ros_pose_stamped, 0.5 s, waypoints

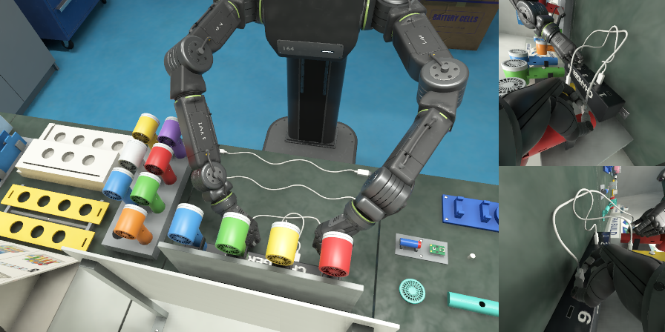R 710 -74 826, 64 -3 -77, 3 100 -2, 6, tips 15 26 90, 16 51 92, 6 38 52, -8 36 47, -18 36 43. L 726 139 916, 61 10 -79, 0 99 12, 4, tips 15 -25 92, 16 -45 91, 6 -38 53, -8 -37 47, -19 -35 43. Base. Camera 1002 109 1701, -51 -21 -83, -24 97 -10
right_pose: {position: {x: 0.7104, y: -0.0737, z: 0.8257}, orientation: {x: 0.009, y: 0.941, z: -0.015, w: 0.338}}
right_gripper: {position: 0.0062}
right_thumb: {thumb_x: 0.0153, thumb_y: 0.0257, thumb_z: 0.0904}
right_index: {index_x: 0.0157, index_y: 0.0507, index_z: 0.0915}
right_middle: {middle_x: 0.0057, middle_y: 0.0384, middle_z: 0.0522}
right_ring: {ring_x: -0.0083, ring_y: 0.0359, ring_z: 0.0472}
right_little: {little_x: -0.0183, little_y: 0.0355, little_z: 0.0428}
left_pose: {position: {x: 0.7257, y: 0.1394, z: 0.9158}, orientation: {x: 0.021, y: 0.945, z: 0.058, w: 0.321}}
left_gripper: {position: 0.0044}
left_thumb: {thumb_x: 0.0155, thumb_y: -0.0248, thumb_z: 0.0916}
left_index: {index_x: 0.0162, index_y: -0.0455, index_z: 0.0909}
left_middle: {middle_x: 0.0057, middle_y: -0.0382, middle_z: 0.0527}
left_ring: {ring_x: -0.0084, ring_y: -0.0367, ring_z: 0.0470}
left_little: {little_x: -0.0185, little_y: -0.0354, little_z: 0.0429}
base: {forward: 0.0000, left: 0.0000, turn_left: 0.000}

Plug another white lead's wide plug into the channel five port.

right_pose: {position: {x: 0.7187, y: -0.0764, z: 0.8222}, orientation: {x: 0.012, y: 0.941, z: -0.017, w: 0.338}}
right_gripper: {position: 0.0000}
right_thumb: {thumb_x: 0.0169, thumb_y: 0.0503, thumb_z: 0.0746}
right_index: {index_x: 0.0209, index_y: 0.0266, index_z: 0.0734}
right_middle: {middle_x: 0.0057, middle_y: 0.0383, middle_z: 0.0516}
right_ring: {ring_x: -0.0084, ring_y: 0.0359, ring_z: 0.0472}
right_little: {little_x: -0.0180, little_y: 0.0356, little_z: 0.0429}
left_pose: {position: {x: 0.7333, y: 0.1421, z: 0.9106}, orientation: {x: 0.020, y: 0.945, z: 0.060, w: 0.321}}
left_gripper: {position: 0.0000}
left_thumb: {thumb_x: 0.0173, thumb_y: -0.0478, thumb_z: 0.0756}
left_index: {index_x: 0.0222, index_y: -0.0204, index_z: 0.0699}
left_ring: {ring_x: -0.0084, ring_y: -0.0367, ring_z: 0.0469}
left_little: {little_x: -0.0182, little_y: -0.0353, little_z: 0.0431}
base: {forward: 0.0004, left: 0.0000, turn_left: 0.000}
